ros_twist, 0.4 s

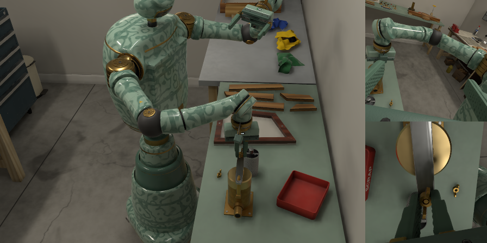R 539 -258 193, 0 2 -100, -88 -47 -1, 15. L 424 56 499, -13 -96 -23, -99 10 14, 110. Base. Camera 915 -1249 1104, -42 69 -59, 88 48 -7

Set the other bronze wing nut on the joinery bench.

right_twist: {linear: {x: 0.002, y: 0.002, z: 0.040}, angular: {x: 0.00, y: 0.00, z: 0.00}}
right_gripper: {position: 0.000}
left_twist: {linear: {x: 0.000, y: 0.000, z: 0.000}, angular: {x: 0.00, y: 0.00, z: 0.00}}
left_gripper: {position: 0.110}
cmd_vel: {linear: {x: 0.000, y: 0.000}, angular: {z: 0.000}}
